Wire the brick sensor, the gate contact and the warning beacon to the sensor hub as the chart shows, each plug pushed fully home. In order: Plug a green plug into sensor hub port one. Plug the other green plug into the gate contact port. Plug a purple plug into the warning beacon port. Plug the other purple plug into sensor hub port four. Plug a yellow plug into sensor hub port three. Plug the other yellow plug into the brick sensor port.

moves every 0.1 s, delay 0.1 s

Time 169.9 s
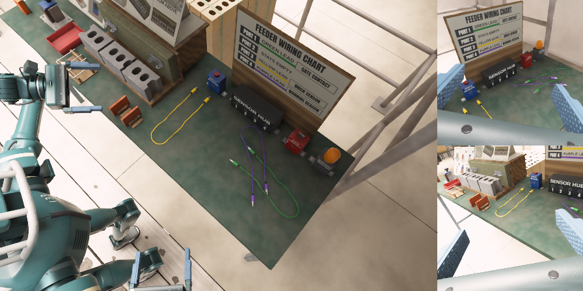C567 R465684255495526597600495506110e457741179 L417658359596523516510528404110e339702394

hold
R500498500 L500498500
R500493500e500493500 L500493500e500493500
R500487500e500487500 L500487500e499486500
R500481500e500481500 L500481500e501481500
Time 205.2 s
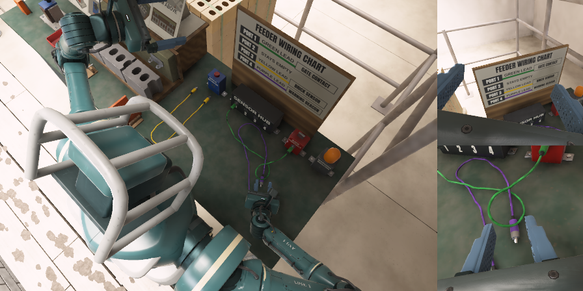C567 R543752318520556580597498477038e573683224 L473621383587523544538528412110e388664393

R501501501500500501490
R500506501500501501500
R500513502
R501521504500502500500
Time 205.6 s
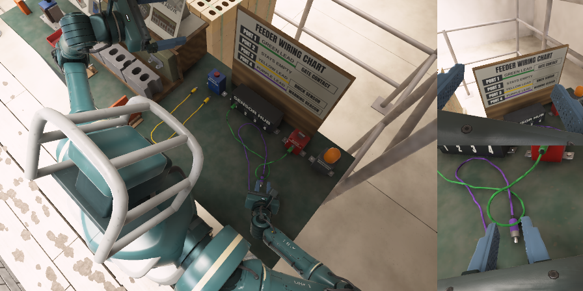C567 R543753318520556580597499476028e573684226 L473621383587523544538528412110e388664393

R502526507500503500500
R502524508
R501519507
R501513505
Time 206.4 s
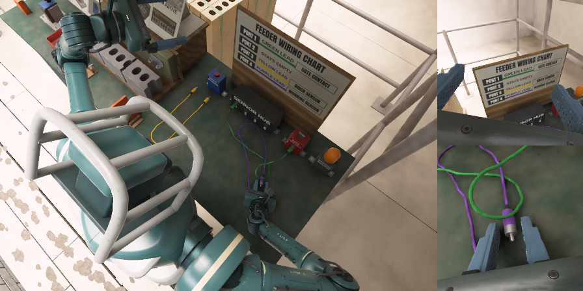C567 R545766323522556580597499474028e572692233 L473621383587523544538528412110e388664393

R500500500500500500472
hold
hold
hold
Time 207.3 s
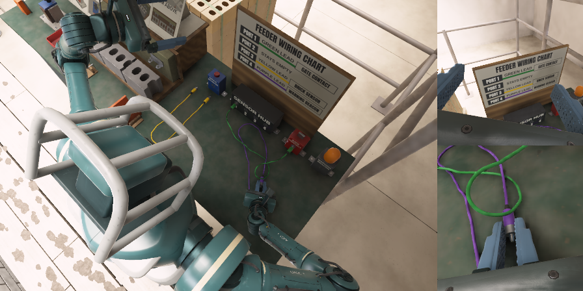C567 R544766321522556580597499474013e572692232 L473621383587523544538528412110e388664393

R495498483500495500500
R495499481500491500500
R497500482501487500500
R498500484501486500500e494490471
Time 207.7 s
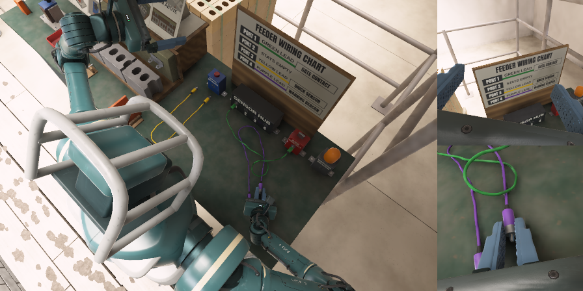C567 R542766314512556582599499486013e571688223 L473621383587523544538528412110e388664393

R499501484500487500500
R500502485500491500500
R500502487500494500500
R500501492500497500520
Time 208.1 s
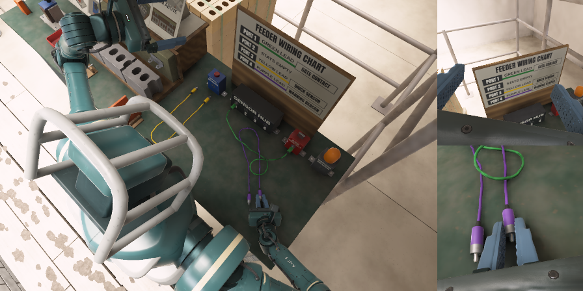C567 R542766307500556583600499501013e569685214 L473621383587523544538528412110e388664393

R500500497
R500500499
hold
hold
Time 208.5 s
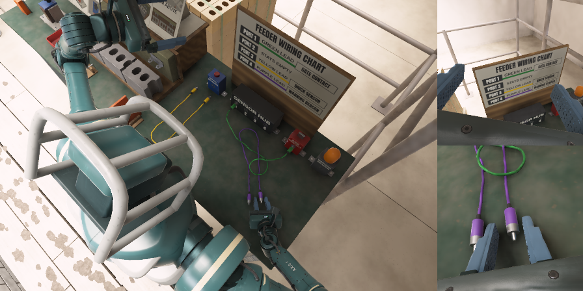C567 R542767306499556583600499502033e569685213 L473621383587523544538528412110e388664393

hold
hold
hold
hold
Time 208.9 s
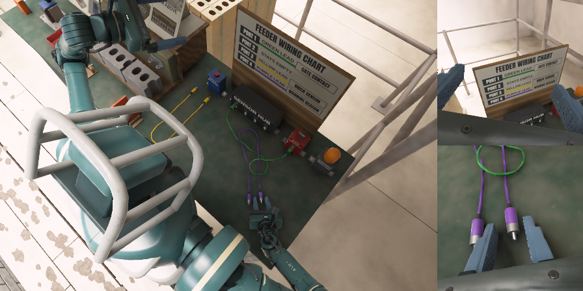C567 R542767306499556583600499502033e569685213 L473621383587523544538528412110e388664393

hold
R500500501
hold
hold
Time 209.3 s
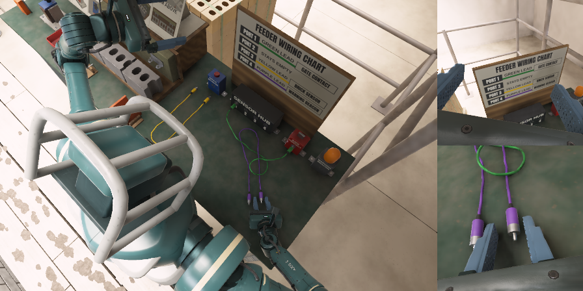C567 R542767306499556583600499502033e569685213 L473621383587523544538528412110e388664393

hold
R500491500
R500482501500502500503
R502478501500510500500
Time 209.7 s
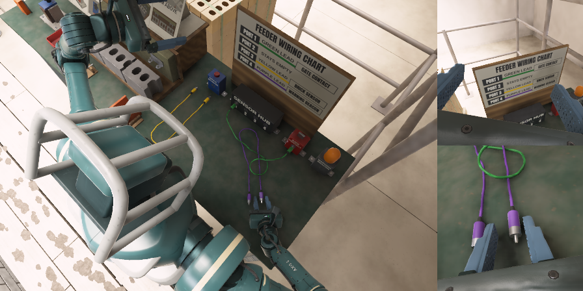C567 R542763307500556583600499500037e569683211 L473621383587523544538528412110e388664393

R505478500499520500500
R507481500498527500500
R508486499498529501500
R509489499499531501500e507519529
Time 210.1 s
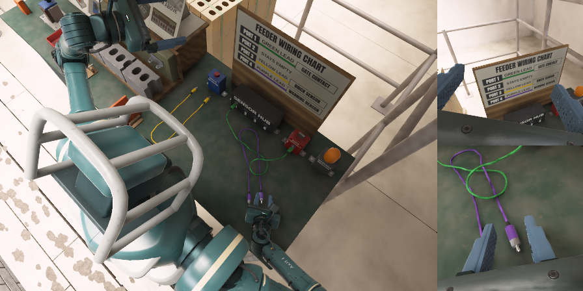C567 R545755306528558577594499466036e570685215 L473621383587523544538528412110e388664393

R510491499499531500503
R511492499498532500500
R511493499499531501500
R511494500499531501500
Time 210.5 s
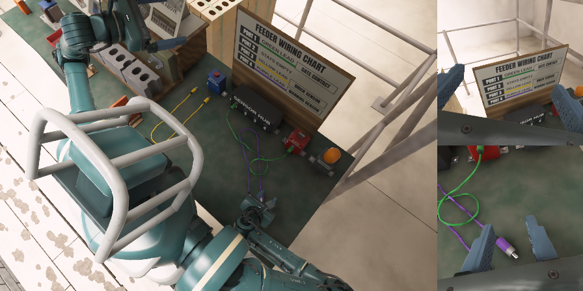C567 R549751306559559555569499428039e571695230 L473621383587523544538528412110e388664393

R511495500499531500500
R509497500499528500500
R508499499499525501500e494513530
R504500501500520502500e504488544
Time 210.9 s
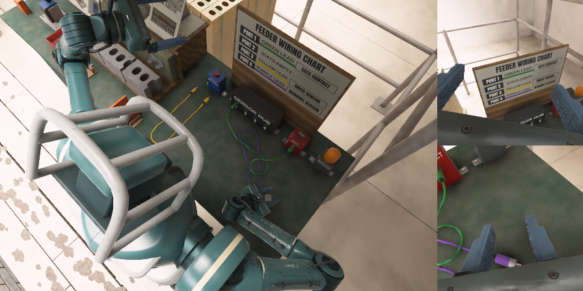C567 R553750305575560527534499406039e568704244 L473621383587523544538528412110e388664393

R501501502500514501500e512459561
R505499499499511499500e509453554
R508498497499511499500e503472529
R505500498499510500500e499490515
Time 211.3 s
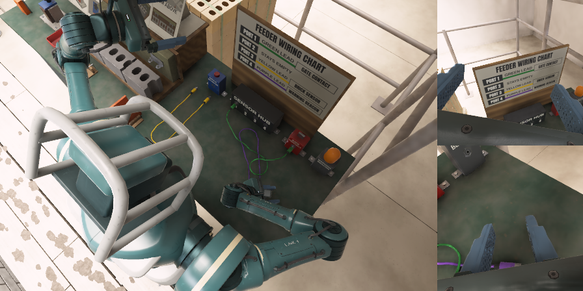C567 R555749306579560512516499401039e571689264 L473621383587523544538528412110e388664393

R503500499499509501500e498494512
R502499500500509501500e497493513
R502500500500511500503e497491516
R505501499500519500500e496488520
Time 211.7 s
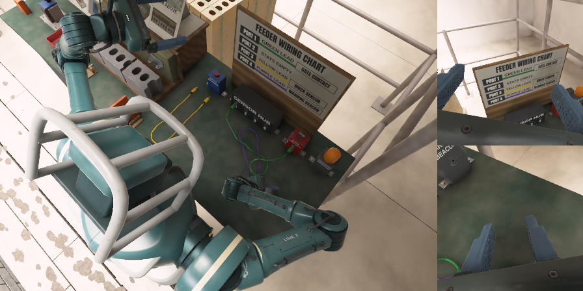C567 R556749305580561500501499400043e570686270 L473621383587523544538528412110e388664393

R506501499499527501500e494487523
R505500501500531502500e493491520
R503500502500531501500e493497516
R500502502500531501500e493493517
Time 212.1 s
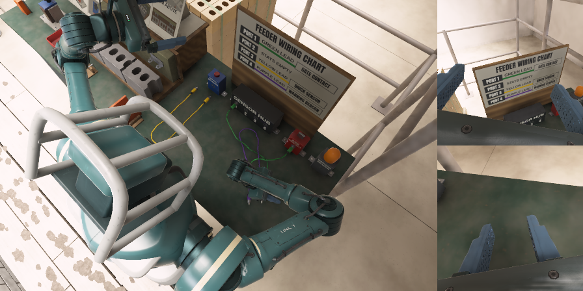C567 R558749305572562468459499409042e567682278 L473621383587523544538528412110e388664393

R498502503500531501503e491488521
R495501505500531501500e490485522
R491502505500530501500e489486521
R489502505501530501500e491488516
